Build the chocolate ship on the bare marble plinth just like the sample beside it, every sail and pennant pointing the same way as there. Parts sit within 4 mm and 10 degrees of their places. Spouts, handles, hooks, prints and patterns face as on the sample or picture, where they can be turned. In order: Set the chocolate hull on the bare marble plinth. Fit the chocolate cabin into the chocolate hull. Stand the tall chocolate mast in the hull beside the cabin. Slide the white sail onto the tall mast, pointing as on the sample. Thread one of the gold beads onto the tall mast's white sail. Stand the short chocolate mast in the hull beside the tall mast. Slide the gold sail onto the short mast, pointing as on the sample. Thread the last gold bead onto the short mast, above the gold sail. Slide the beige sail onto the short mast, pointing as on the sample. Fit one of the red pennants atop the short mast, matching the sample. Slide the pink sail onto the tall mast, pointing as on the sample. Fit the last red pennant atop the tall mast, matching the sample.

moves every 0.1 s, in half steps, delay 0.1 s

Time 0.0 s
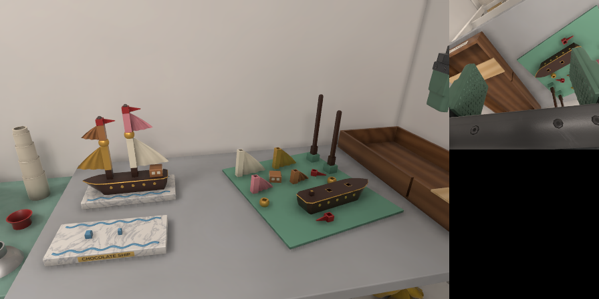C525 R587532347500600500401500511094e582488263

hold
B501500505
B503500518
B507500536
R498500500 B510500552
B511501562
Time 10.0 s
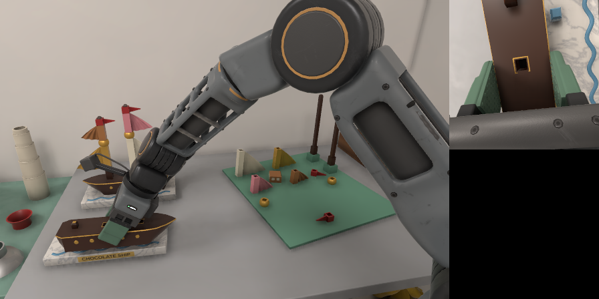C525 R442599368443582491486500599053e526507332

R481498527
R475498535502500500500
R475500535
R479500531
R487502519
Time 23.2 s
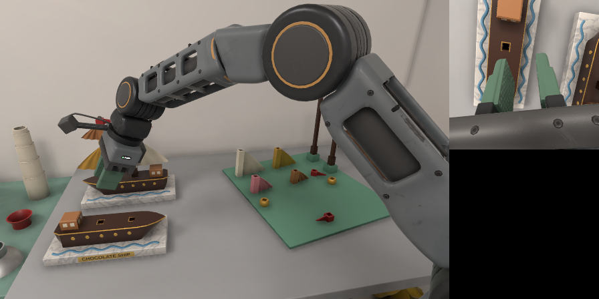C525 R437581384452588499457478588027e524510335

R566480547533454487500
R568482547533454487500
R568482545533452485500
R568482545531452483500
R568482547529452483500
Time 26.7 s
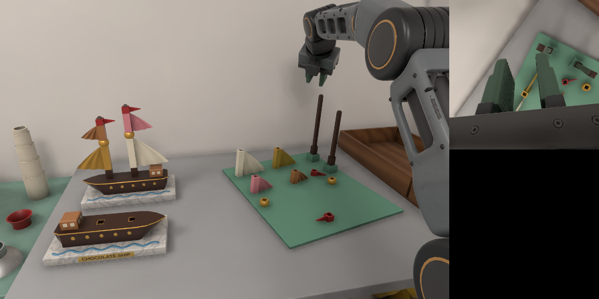C525 R570547471521579557586512451027e564510357

R525520517501482480500
R512518508500490488500
R504512504
hold
hold
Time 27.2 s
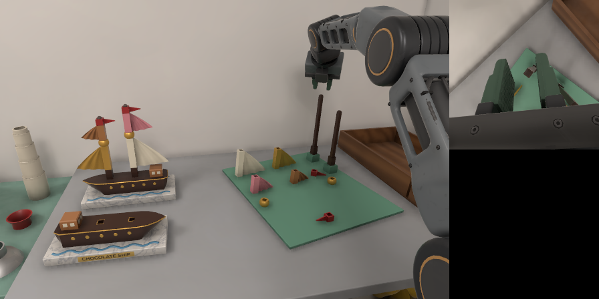C525 R575551474525577559592500462027e566513360

hold
R500510498
R500520498
R500536498
R502550498500500498500
R502556500
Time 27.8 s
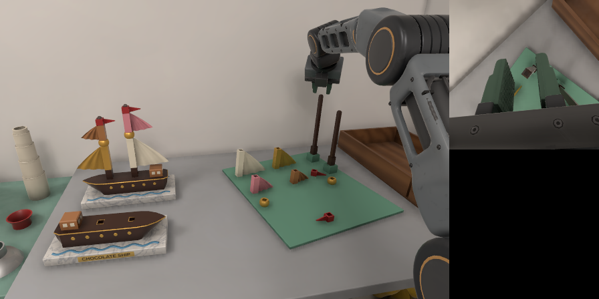C525 R575555474525577559592500462027e566513359

R500556500
R500550500
R500540500
R500526500
R500514500500500500482
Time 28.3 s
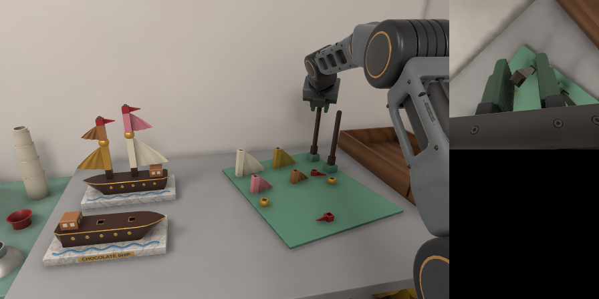C525 R575569474525577559592499462027e565514361

hold
R500502500
hold
hold
hold
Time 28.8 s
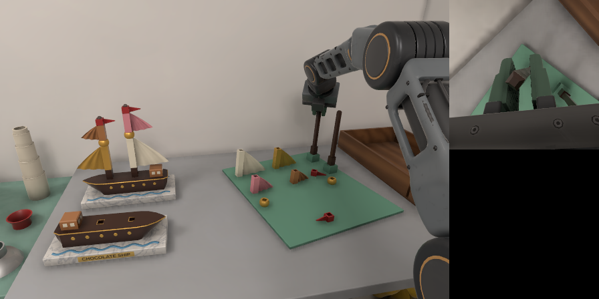C525 R575571474525577559592499462016e565515361

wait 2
R500494500
R500488498
R500474498
R496464498
R486452491498496500500
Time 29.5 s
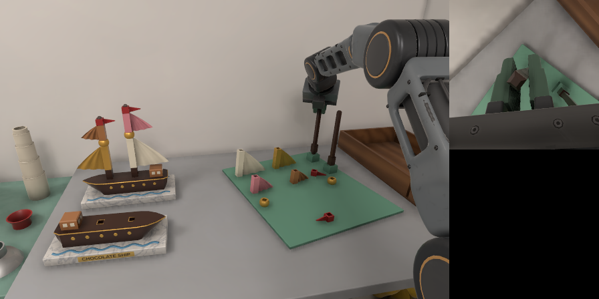C525 R575570474525577559592499462013e565514360

R473446483496492500500
R453448468494486500500
R436460455492482500500
R420474443492480502500
R411486436490478502500
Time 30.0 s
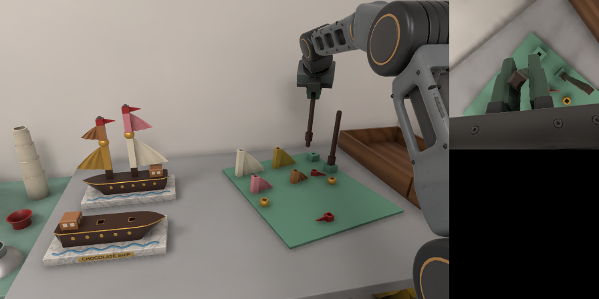C525 R565556467520579558596498471013e563508354

R407494434492476500500
R407496436492474500500
R407496436492474502500
R407496434494474502500
R407498434494476502500
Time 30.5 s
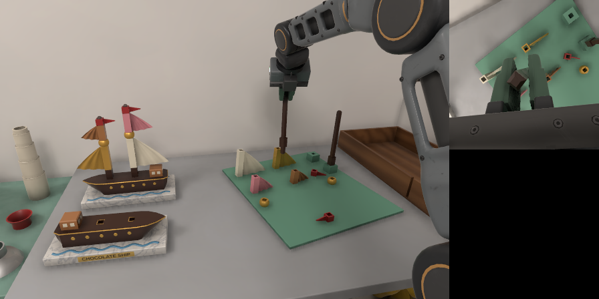C525 R542553452508583556600497491013e558499341

R407496434494476502500
R405496436496474502500
R405496434498474502500
R407496436498474502500
R407496436498474504500
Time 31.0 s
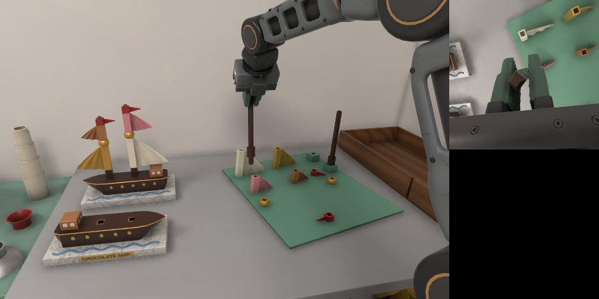C525 R514552432493585552599498517013e554495331

R407496434498474504500
R407496434500474504500
R407496436500474504500
R407496436502474504500
R407494436502474504500
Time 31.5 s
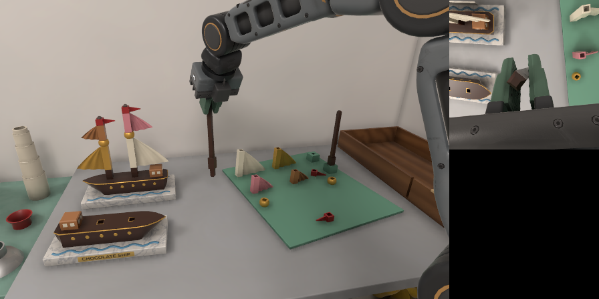C525 R488551415478585548591501540013e550493325

R407494434502476504500
R407496434504476504500
R407496436506474504500
R407494436506474504500
R407496436504476504500
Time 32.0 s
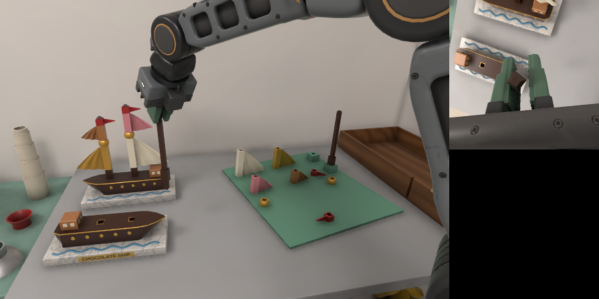C525 R462550397464582544579502561013e544494322

R409502436506476506500
R412512438508476506500
R428522449506480504500
R445528464504484504500
R467528479504490504500
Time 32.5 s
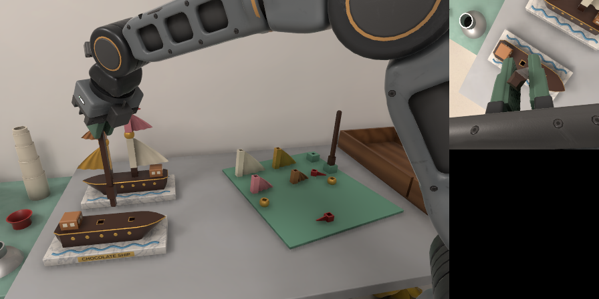C525 R438552381452578540564500577013e534498320

R484522489
R494514494500498500500
R500504500500498500500
hold
hold
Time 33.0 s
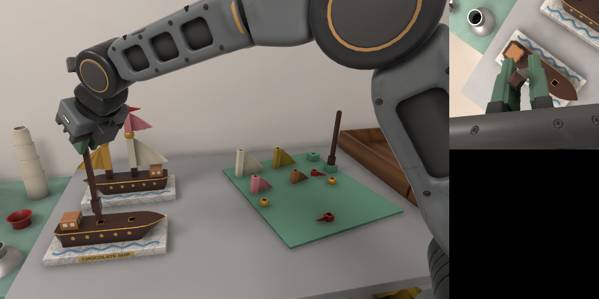C525 R433557378449577538560500580013e531499320

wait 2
R498500500
R496504502
R496508504
R498512504502500498500
R500514502
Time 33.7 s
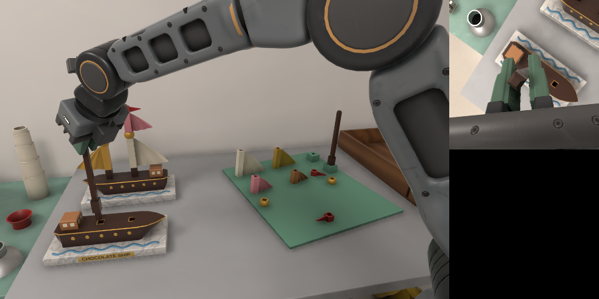C525 R432558379449577538560500580013e531500321

R500516500
R500518500
R502520500
R502518500
R504516500
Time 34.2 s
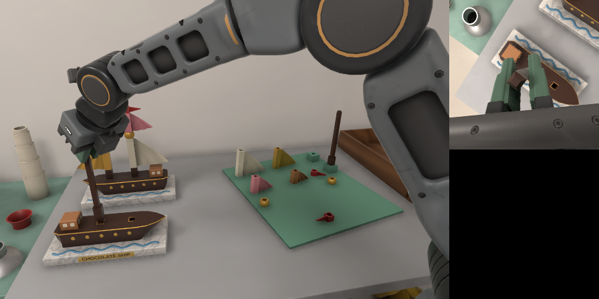C525 R432563379449577539560499580013e530500321

R502512500
R502506500
hold
hold
R500500500500500500514
hold
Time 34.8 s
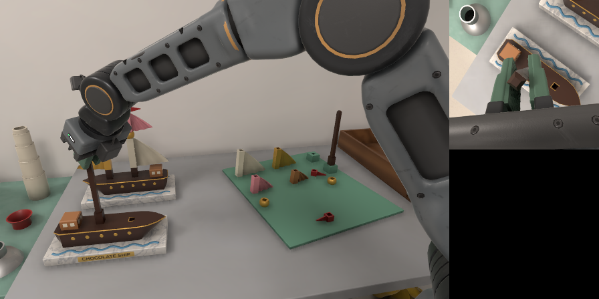C525 R432565379449577539560499580013e529501321

hold
hold
hold
hold
hold
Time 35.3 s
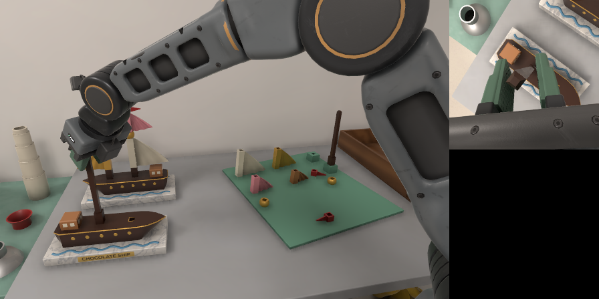C525 R432565379449577539560499580027e529501321

hold
hold
hold
R506494498
R510486494
